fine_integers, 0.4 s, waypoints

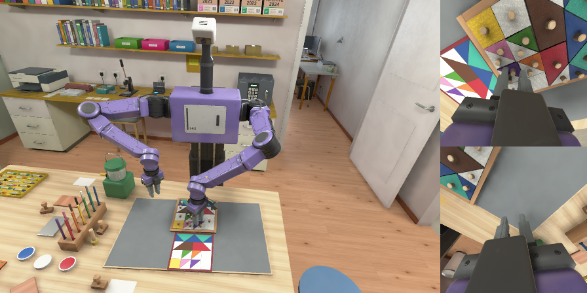R 293 -235 116, 0 0 -100, 72 -69 0, 23. L 394 -13 49, 0 -1 -100, -81 58 0, 23. Base. Camera 1161 67 907, -86 1 -51, -1 100 4
29313,-23521,11646,28858,12374,-3,2297,39359,-1340,4904,14364,-27916,92,2314,0,0,0

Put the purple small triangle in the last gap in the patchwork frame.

29313,-23521,11639,28789,12494,-29,2297,39373,-1372,7696,14189,-28004,21,2314,-13,0,9
